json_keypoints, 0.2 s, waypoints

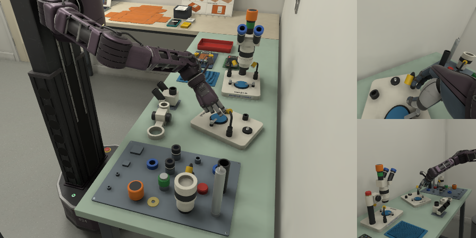R 638 -132 98, 44 31 -84, 51 -86 -5, 25, tips 13 20 104, 20 56 105, 5 59 105, -8 34 55, -18 33 50. Base. Camera 732 -965 651, -23 78 -59, 96 28 0
{"arm": {"points": [585.3, -168.6, 198.9, 626.7, -112.6, 98.7, 649.5, -151.0, 96.6], "thumb": [12.5, 20.0, 104.4], "index": [20.3, 56.1, 105.3], "middle": [4.9, 58.7, 105.2], "ring": [-8.4, 33.6, 55.3], "little": [-18.1, 32.7, 49.8]}, "base": [0.0, 0.0, 0.000]}

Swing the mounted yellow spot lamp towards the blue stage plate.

{"arm": {"points": [586.5, -169.9, 198.6, 627.0, -113.0, 98.4, 650.8, -151.7, 96.4], "thumb": [12.3, 19.4, 104.5], "index": [20.0, 59.4, 105.3], "middle": [4.9, 58.9, 105.3], "ring": [-8.5, 33.7, 55.3], "little": [-17.6, 32.6, 49.4]}, "base": [0.1, 0.1, 0.001]}
